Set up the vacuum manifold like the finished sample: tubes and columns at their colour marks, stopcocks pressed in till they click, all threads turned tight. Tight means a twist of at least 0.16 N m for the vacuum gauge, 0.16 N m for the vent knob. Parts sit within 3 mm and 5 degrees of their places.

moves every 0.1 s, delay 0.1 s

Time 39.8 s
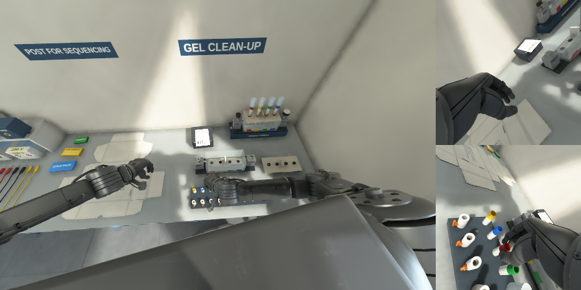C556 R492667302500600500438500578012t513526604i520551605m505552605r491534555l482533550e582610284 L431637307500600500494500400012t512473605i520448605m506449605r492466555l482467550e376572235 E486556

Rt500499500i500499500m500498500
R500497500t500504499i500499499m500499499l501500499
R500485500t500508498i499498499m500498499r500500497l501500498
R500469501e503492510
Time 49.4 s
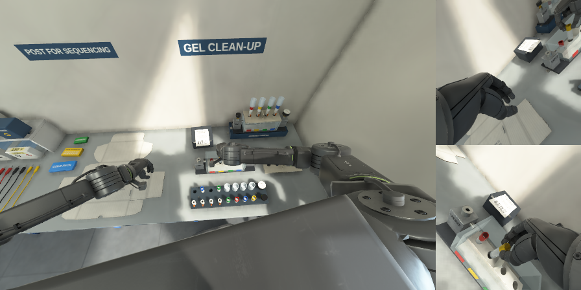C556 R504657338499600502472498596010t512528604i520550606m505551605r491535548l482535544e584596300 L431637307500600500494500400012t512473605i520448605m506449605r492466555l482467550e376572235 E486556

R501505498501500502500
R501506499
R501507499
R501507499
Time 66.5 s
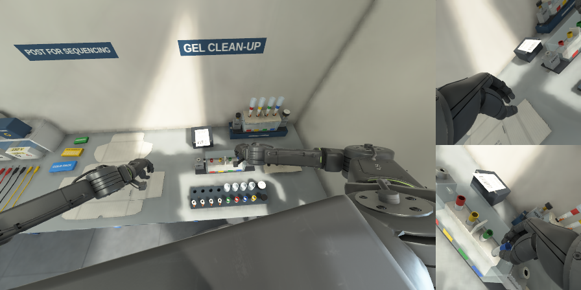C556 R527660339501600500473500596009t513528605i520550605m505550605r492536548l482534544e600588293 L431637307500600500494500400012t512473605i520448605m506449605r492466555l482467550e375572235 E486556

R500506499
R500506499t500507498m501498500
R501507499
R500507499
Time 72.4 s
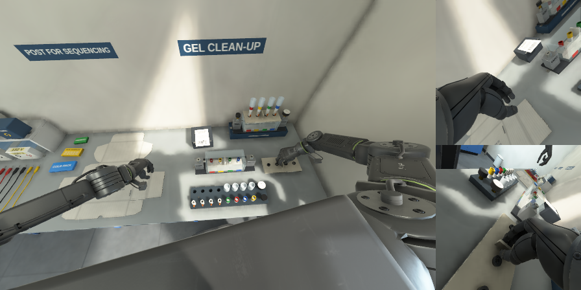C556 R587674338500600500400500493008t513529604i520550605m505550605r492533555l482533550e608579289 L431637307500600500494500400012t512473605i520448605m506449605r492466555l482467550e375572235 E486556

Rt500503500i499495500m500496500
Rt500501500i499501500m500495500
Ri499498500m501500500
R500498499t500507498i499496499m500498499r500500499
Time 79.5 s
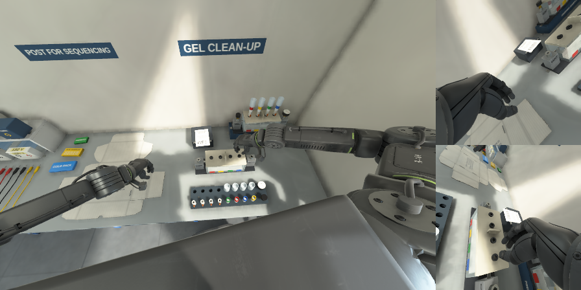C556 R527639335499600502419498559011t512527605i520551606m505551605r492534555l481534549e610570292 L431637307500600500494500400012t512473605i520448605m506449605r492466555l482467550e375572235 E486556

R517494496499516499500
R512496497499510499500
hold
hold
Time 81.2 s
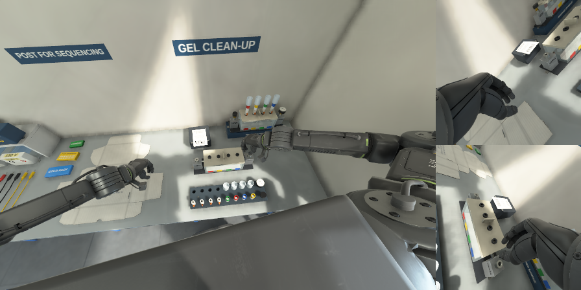C557 R533637334500600500434500575011t512527605i520551606m505551605r492534555l481534549e612568289 L430637307500600500494500400012t512473605i520448605m506449605r492466555l482467550e375572232 E486556

B492537438
B492537437
B493533443
B494526454
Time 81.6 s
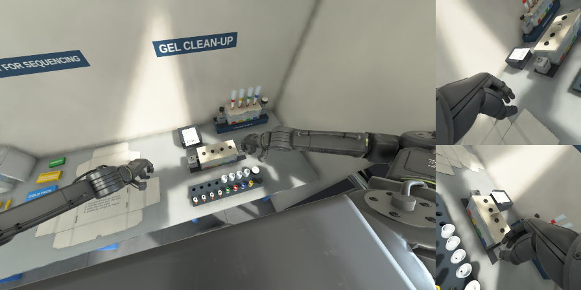C556 R534637334500600500434500575011t512527605i520551606m505551605r492534555l481534549e615568292 L431637308501600500494500400012t512473605i520448605m506449605r492466555l482467550e377572234 E486556

B496517471
B498507488
hold
hold
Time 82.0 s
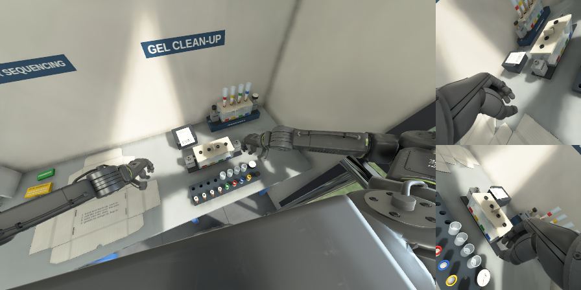C556 R534637334500600500434500575011t512527605i520551606m505551605r492534555l481534549e615568288 L431637308501600500494500400012t512473605i520448605m506449605r492466555l482467550e376572235 E486556

hold
hold
hold
R507503498500503500500t500497500i500503500m500503500
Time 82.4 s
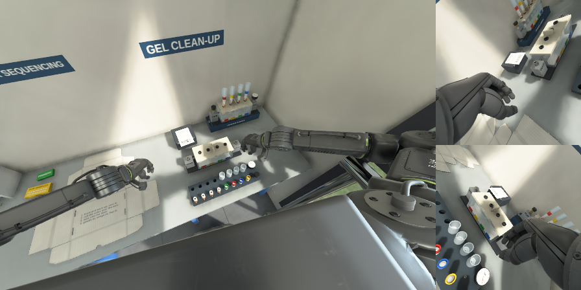C556 R533637334500600500434500575011t512527605i520551606m505551605r492534555l481534549e614568288 L431637307500600500494500400012t512473605i520448605m506449605r492466555l482467550e375572235 E486556

R516510498500507500500t500492500i500508500m500508500
R525527498500513500500t500487500i500513500m500513500
R528542498501517500500t500483500i500517500m500517500
R523553498501517500500m500513500
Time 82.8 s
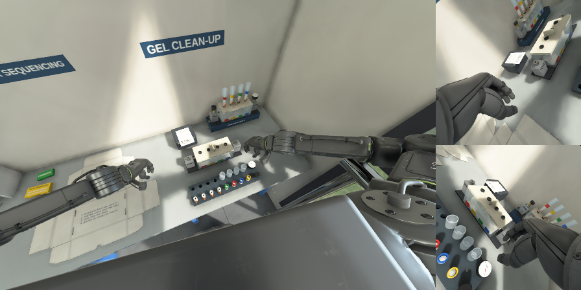C556 R539643334500600500441500581030t512518605i520561606m505561605r492534555l481534549e615568286 L431637307500600500494500400012t512473605i520448605m506449605r492466555l482467550e375572235 E486556

R515555498501514500500
R507548498500509500500
R503537498t500498500
R501521499
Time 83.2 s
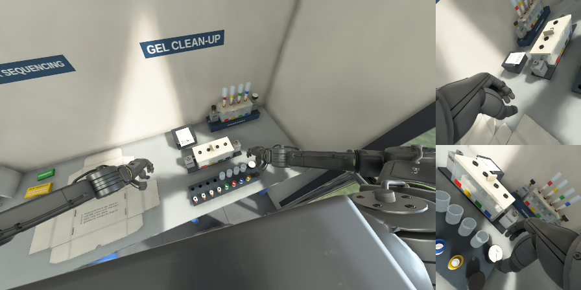C556 R544661334500600500455500589050t512508605i520571606m505571605r492534555l481534549e613576284 L431637307500600500494500400012t512473605i520448605m506449605r492466555l482467550e375572235 E486556

R500509499
R500502499
hold
hold
hold
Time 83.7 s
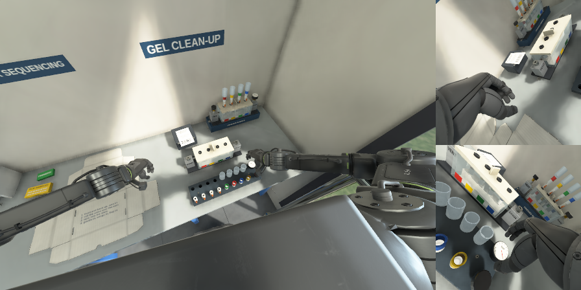C556 R544665334500600500455500589052t512507605i520571606m505571605r492534555l481534549e611579284 L431637307500600500494500400012t512473605i520448605m506449605r492466555l482467550e375572235 E486556

hold
hold
R500499500
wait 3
R501505499t500502500i500498500m500497500l501499501
R502511499t500504500i500496500m500495500
R502515499i500495500
R501514499t500503500i500495500m500495500
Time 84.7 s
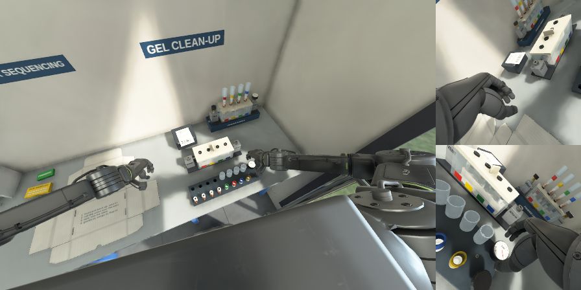C556 R545666334500600500455500589048t512508605i520569606m505569605r492534555l482533550e611580284 L431637307500600500494500400012t512473605i520448605m506449605r492466555l482467550e375572235 E486556

R500509500t500504500i500495500m500495500
R500504499i500495500m500495500
Rt500504500i500494500m500495500
Rt500504500i500494500m500495500
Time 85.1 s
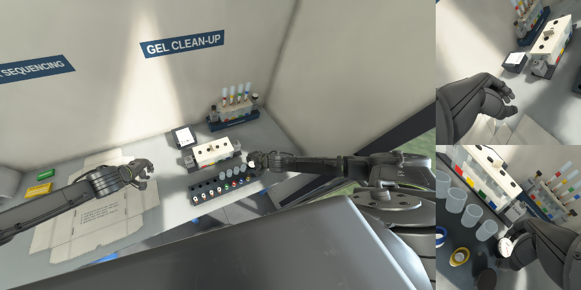C556 R545670334500600500455500589037t512513605i520563606m505562605r492534556l482533550e610582284 L431637307500600500494500400012t512473605i520448605m506449605r492466555l482467550e375572235 E486556

Rt500501500i500499500m500495500
R500498500t501504499i499498499m500499499
R498487502500501499500t501509499i499496499m500498499r500500498l500500499
R494474508t501510498i499495499l500500498
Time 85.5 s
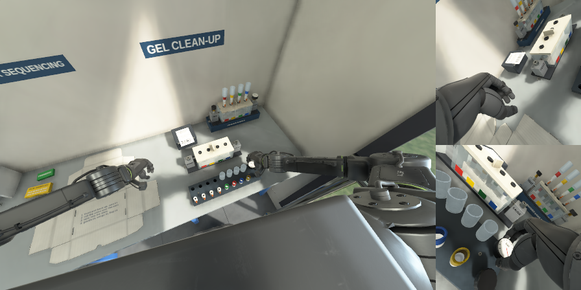C556 R545670334500600500455500589035t513513605i520561605m505560605r492534555l482533550e610582284 L431637307500600500494500400012t512473605i520448605m506449605r492466555l482467550e375572235 E486556

R486467521501501500500m500497499r500500497l501500498e496488516
R477466535501502500500t500509499i500494499m500496499l501500498e488493523
R471468545t500510499i500493499m500495499r500500498l501500498
R468469548500503500500t500511499r500500498l500500498
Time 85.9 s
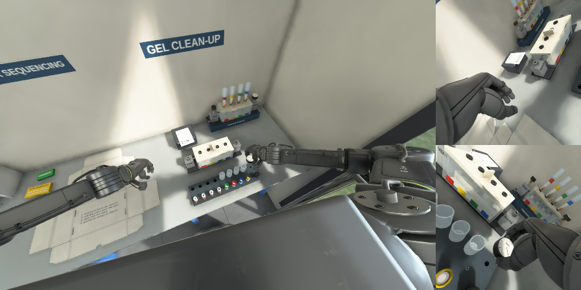C556 R541661340500600501456500590033t513514604i520561605m505560605r492534553l483533548e609579288 L431637307500600500494500400012t512473605i520448605m506449605r492466555l482467550e375572235 E486556

R469471547t501513498i499493499m500495499r500500498l500500498
R472473542501503501500r500500498l500500498
R477479534m499494498r500500498
R483486525i499492498r500500498l500501498
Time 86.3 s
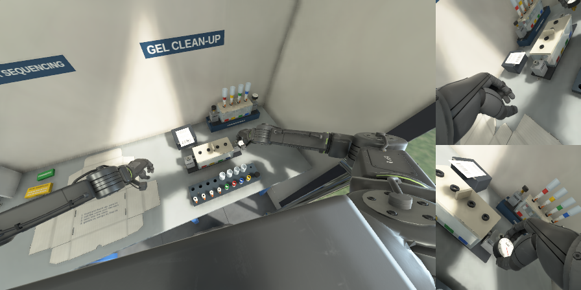C556 R529650358500600500459500591033t512515605i520561606m506560605r492534550l482533545e599580299 L431638307500600500494500400012t512473605i520448605m506449605r492466555l482467550e376572234 E486556

R490496514r500501498
R496503506
R500505501
R501503499
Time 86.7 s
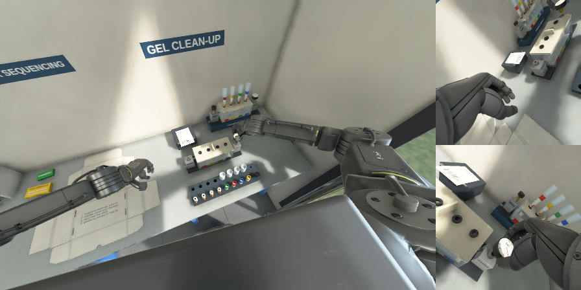C556 R526649363500600501460499592033t512514605i520560605m505560605r492534548l482534544e595581302 L431638307500600500494500400012t512473605i520448605m506449605r492466555l482467550e376572234 E486556

Rr500501499l500501499
hold
hold
R500500500
R500502500499500500500
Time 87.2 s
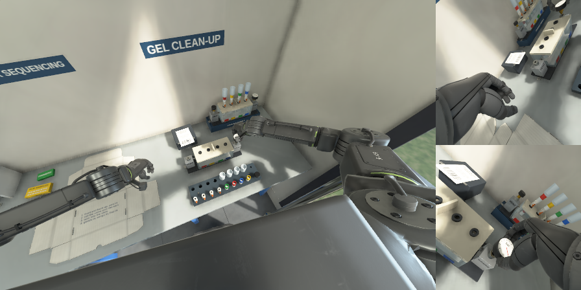C556 R526650363500600501460499592033t512514605i520560605m505560605r492535547l482535543e595582302 L431638307500600500494500400012t512473605i520448605m506449605r492466555l482467550e376572235 E486556

R501504500498500500500
R501505500
R501506500
R500506499
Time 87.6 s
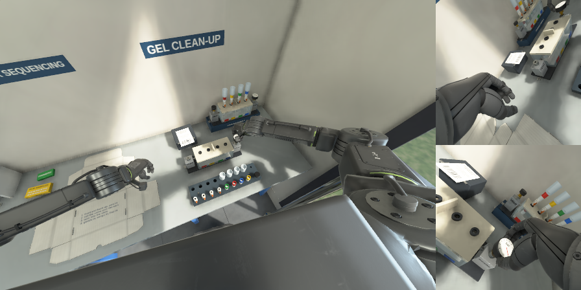C556 R526651364500600499460501592033t512514605i520560605m505560605r492535547l482535543e594582302 L431638307500600500494500400012t512473605i520448605m506449605r492466555l482467550e376572235 E486556

R500506499
R500506499
hold
R500499499
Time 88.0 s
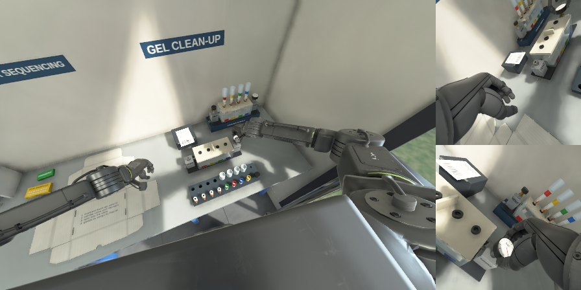C556 R526653364500600499460500592033t512514605i520560605m505559605r492535547l482535543e594583302 L431638307500600500494500400012t512473605i520448605m506449605r492466555l482467550e376572235 E486556

hold
hold
hold
hold
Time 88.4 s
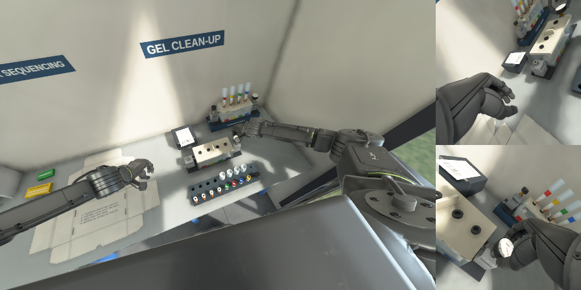C556 R526653364500600499460501592033t512514605i520560605m505559605r492535547l482535543e594583302 L431638307500600500494500400012t512473605i520448605m506449605r492466555l482467550e376572235 E486556

hold
R501499499i499493499m501496499r499501500
Rt501506499i499497499m500498499r500501500
Rt500499500i500500499m499500500r500499500
Ri500501500m499501500r500499500
R501496499t500498500i500501500m500502500
R501486498t500498500i500502500m500502500
R502475496t500497500i500503500m500503500
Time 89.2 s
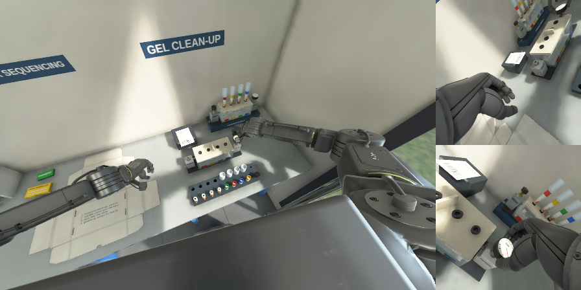C556 R526652364500600499460501592037t512512605i520562605m505562605r492535547l482535543e594582302 L431638307500600500494500400012t512473605i520448605m506449605r492466555l482467550e376572234 E486556

R509475484t500497500i500507500m500507500r500499502l500498502
R516485470500499500500i500505500r500499505l500498505
R523501458t501500500m501504500
R526514452500498500500l500500502
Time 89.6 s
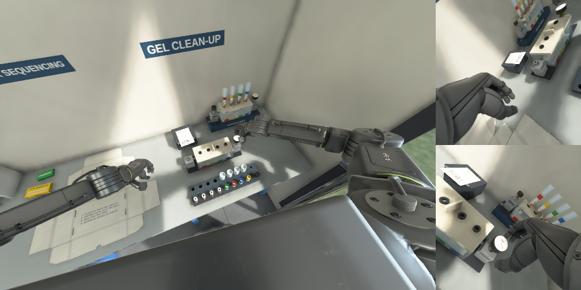C556 R529646358500600500460500592046t512509605i520568605m505568605r492534551l482533546e600579299 L431638307500600500494500400012t512473605i520448605m506449605r492466555l482467550e376572234 E486556

R527523450r500500502l501500501
R527526450500498500500m500501500r500500502l501500501
R527526451500498500500
R527526451500498500500r500500502l500500501
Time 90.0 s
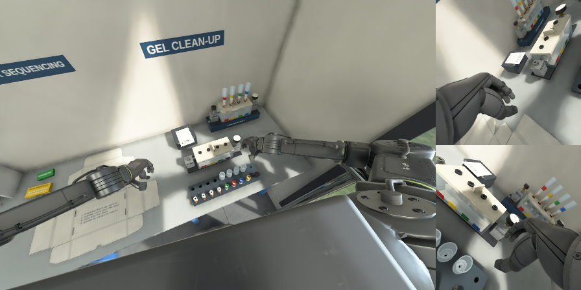C556 R538653341500600500458500591046t513510605i520568605m505568605r492534553l482533548e609578290 L431638307500600500494500400012t512473605i520448605m506449605r492466555l482467550e375572235 E486556

R526525453500498500500l500500502e516493478
R524523456
R519520465r500500501
R514516474500499499500
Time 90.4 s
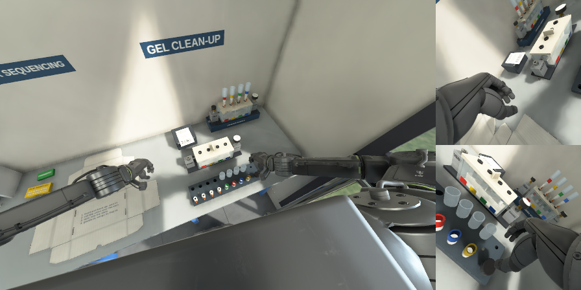C556 R547662326500600500456499590046t513510605i520568605m505569605r492534555l482533550e615576281 L431637307500600500494500400012t512473605i520448605m506449605r492466555l482467550e375572235 E486556

R508510485
R504505493
hold
hold
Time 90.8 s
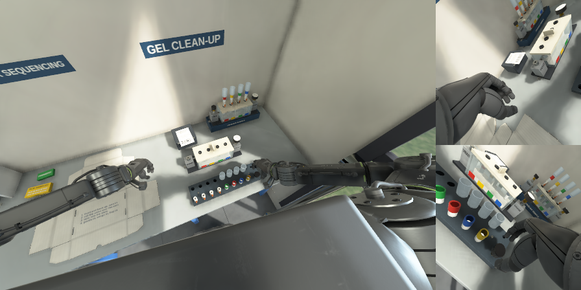C556 R550665321501600501455500590046t513510605i520568605m505569605r492534556l482533550e616576278 L431637307500600500494500400012t512473605i520448605m506449605r492466555l482467550e375572235 E486556

hold
R499505498499500501500t500503500i500497500m500497500
R499511498t500505500i500495500m500495500
R499514498i500495500
R499513499t500505500i500495500m500495500
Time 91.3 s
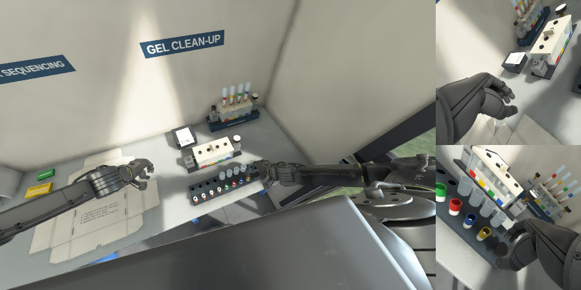C556 R550668321500600500455500590039t513513605i520565605m505565605r492534556l482533550e616577278 L431637307500600500494500400012t512473605i520448605m506449605r492466555l482467550e375572235 E486556

R499509499t500504500i500495500m500495500
Rt500504500i500495500m500495500
R500501499t500504500i500495500m500495500
Rt500505500i500495500m500495500
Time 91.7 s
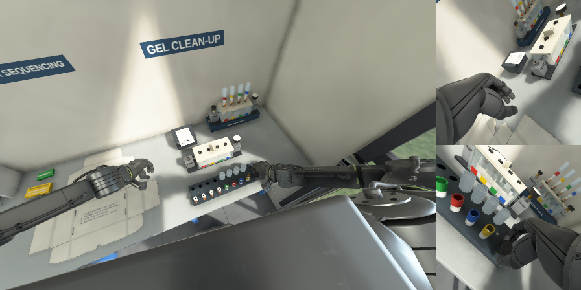C556 R549671320500600499455500590029t513518605i520559605m505560605r492534556l482533550e615579278 L431637307500600500494500400012t512473605i520448605m506449605r492466555l482467550e375572235 E486556

Rt500505500i500495500m500495500
Rt500505500i500495500m500495500
Rt500503499i499499500m500499500
R500497499t500508498i499498499m500498499r500500499l500500499
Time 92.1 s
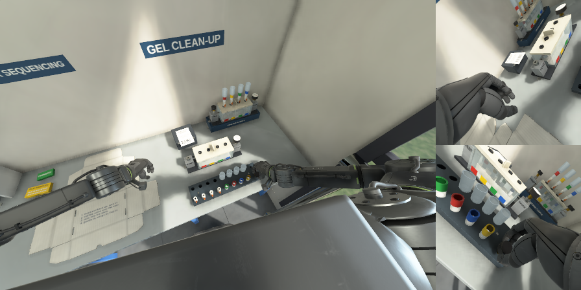C556 R550671321500600500455500590023t513520605i521555606m505556606r492534556l482533550e615579278 L431637307500600500494500400012t512473605i520448605m506449605r492466555l482467550e375572235 E486556

R500485499t501512497i499496498m500496498r500500497l500500498
R498470500t501513497i499494498m500495498l501500498
R490457502500499500500t501513497i499493498m500494498l501501498
R479451504r500500498l501501498
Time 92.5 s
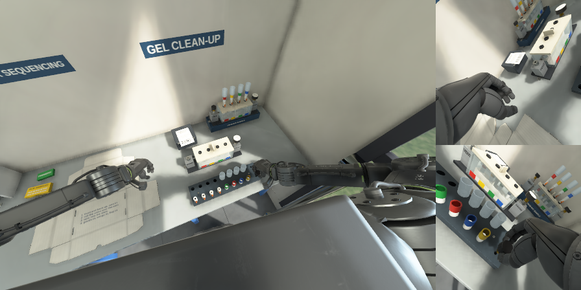C556 R548663321500600500455500589021t513522604i520556605m505556605r492534553l482533548e616575278 L431637307500600500494500400012t512473605i520448605m506449605r492466555l482467550e375572235 E486556

R462459507500497500500r500500498
R448472509501495500500r500500498l500500498e481517523
R438485511501494501500e470529530
R435490512501494501500r500500498l500500498
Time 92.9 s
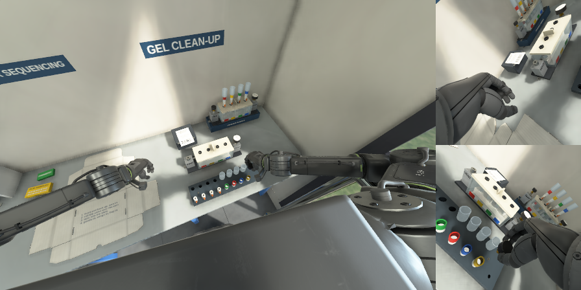C556 R533652324500600500451500587021t513522605i520556605m505556605r492534551l482534546e612578285 L431637307500600500494500400012t512473605i520448605m506449605r492466555l482467550e375572235 E486556

R434493513501494501500
R434493512501494500500
R434493512501494501500r500501498l500501499
R434493512501494501500
